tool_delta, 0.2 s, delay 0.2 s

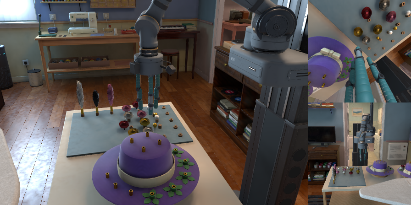R -18 404 865, 0 100 -1, -19 1 98, 50. Camera 1336, 0 41 91, 100 0 0

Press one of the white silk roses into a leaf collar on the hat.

R495544542499500497500
